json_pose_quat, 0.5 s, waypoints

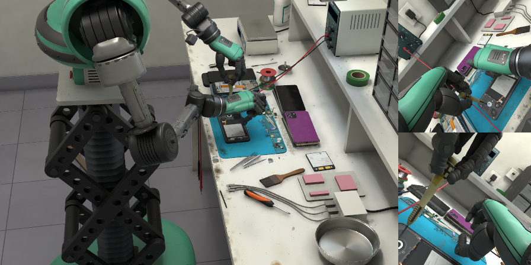R 428 51 816, 61 12 -79, 77 16 62, 16, tips 17 25 106, 17 68 107, 6 44 74, -10 41 66, -21 39 60. L 359 136 895, 4 -1 -100, -91 41 -4, 6, tips 15 -35 124, 24 -56 125, 6 -58 125, -10 -42 60, -22 -40 54. Base. Camera 75 -1509 1888, 9 81 -58, 99 -12 -1
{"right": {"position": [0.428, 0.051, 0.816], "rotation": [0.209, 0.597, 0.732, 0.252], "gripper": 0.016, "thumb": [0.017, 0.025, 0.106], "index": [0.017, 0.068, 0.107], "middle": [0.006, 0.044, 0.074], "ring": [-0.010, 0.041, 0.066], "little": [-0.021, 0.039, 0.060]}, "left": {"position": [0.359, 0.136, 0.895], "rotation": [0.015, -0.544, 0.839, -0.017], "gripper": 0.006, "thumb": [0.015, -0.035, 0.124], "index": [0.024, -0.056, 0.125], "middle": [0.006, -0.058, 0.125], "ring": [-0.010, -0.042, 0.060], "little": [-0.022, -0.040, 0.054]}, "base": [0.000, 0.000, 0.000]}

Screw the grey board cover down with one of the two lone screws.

{"right": {"position": [0.429, 0.051, 0.816], "thumb": [0.017, 0.025, 0.107], "index": [0.017, 0.068, 0.108]}, "left": {"position": [0.364, 0.135, 0.892], "rotation": [0.023, -0.861, 0.507, -0.007], "gripper": 0.000, "thumb": [0.015, -0.040, 0.123], "index": [0.023, -0.054, 0.124], "middle": [0.006, -0.056, 0.124], "ring": [-0.010, -0.042, 0.059], "little": [-0.021, -0.040, 0.054]}}
